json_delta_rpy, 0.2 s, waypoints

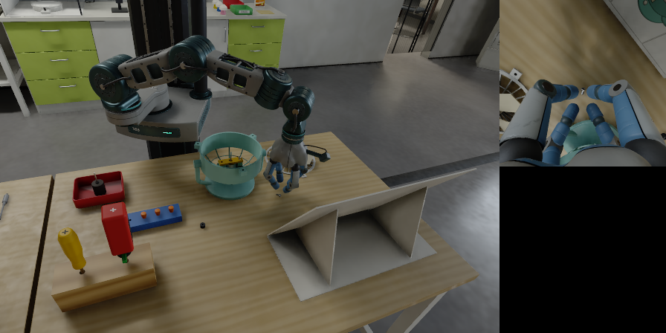R 353 494 59, 0 0 -100, 39 -92 0, 26, tips 0 -22 157, 22 0 158, 0 22 158, -22 0 157. Base. Camera 1036 395 654, -78 -1 -62, -7 99 8

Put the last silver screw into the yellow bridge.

{"arm": {"position": {"x": -0.5, "y": -3.3, "z": -14.5}, "rotation": {"roll": 0.0, "pitch": 0.0, "yaw": -4.6}, "grip": 0.12, "thumb": {"thumb_x": 0.0, "thumb_y": 2.0, "thumb_z": -0.1}, "index": {"index_x": -4.9, "index_y": 0.0, "index_z": -1.0}, "middle": {"middle_x": 0.0, "middle_y": -4.9, "middle_z": -1.1}, "ring": {"ring_x": 4.0, "ring_y": 0.0, "ring_z": -1.0}}, "base": {"forward": 0.0, "left": 0.2, "turn_left": 0.0}}
